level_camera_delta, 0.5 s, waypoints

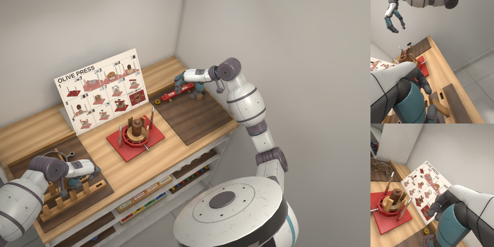R 182 1169 1028, -16 98 5, -94 -17 29, 45, tips 22 25 153, 34 90 155, 9 91 154. L -214 1306 610, 0 100 1, -74 1 -67, 15, tips 24 -33 133, 26 -83 135, 9 -54 92. Base. Camera 1430, 12 80 58, 99 -15 0

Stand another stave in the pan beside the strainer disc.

R500500500500500500499t500500500i500500500m500500500 L500509501500501500498t500498500i500502500m500500500 B500500500
